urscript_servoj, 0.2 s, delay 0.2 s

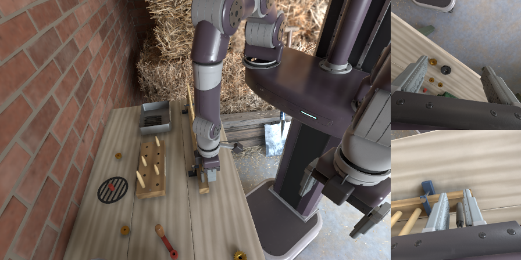R joints -19 45 32 97 0 6 47, 377 -77 79, -1 -1 -100, 46 89 -1, 27. L joints 12 -2 36 119 0 27 -12, 322 247 274, 0 0 -100, 0 100 0, 94. Torso joints 812. Base. Camera 624 291 684, -37 -65 -67, -83 56 -9
servoj([-0.3394, 0.7905, 0.5567, 1.6935, -0.0040, 0.1130, 0.8196]) # right
rq_move(183) # right
servoj([0.2146, -0.0296, 0.6360, 2.0699, -0.0019, 0.4646, -0.2133]) # left
rq_move(0) # left
set_torso([0.812])
set_base([0.000, 0.000, 0.0000])

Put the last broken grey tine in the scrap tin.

servoj([-0.2893, 0.8331, 0.5239, 1.6231, 0.0112, 0.1681, 0.7542]) # right
rq_move(181) # right
servoj([0.2161, -0.0313, 0.6365, 2.0719, -0.0003, 0.4638, -0.2159]) # left
set_base([0.000, 0.000, 0.0001])
